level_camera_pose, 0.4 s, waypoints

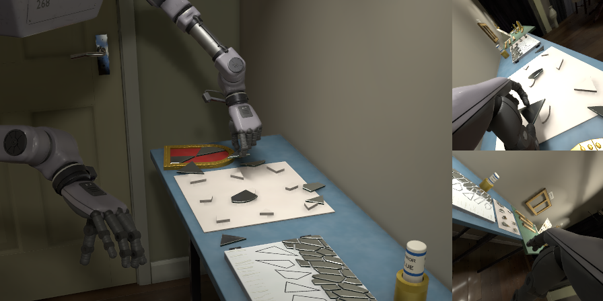R -199 567 893, 8 91 -41, 86 -27 -44, 96, tips 15 -12 123, 26 105 124, 5 106 125, -16 106 122, -40 102 103. L 38 677 1610, 0 100 0, -38 0 92, 21, tips 15 -21 109, 23 -70 110, 5 -45 63, -12 -43 57, -28 -40 52. Base. Camera 1539, 0 38 92, 100 1 0
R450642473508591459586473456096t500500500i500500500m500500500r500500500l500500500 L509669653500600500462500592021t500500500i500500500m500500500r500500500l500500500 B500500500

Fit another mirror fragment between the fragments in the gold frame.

L495672672500600500499500600006t503482494i499517492
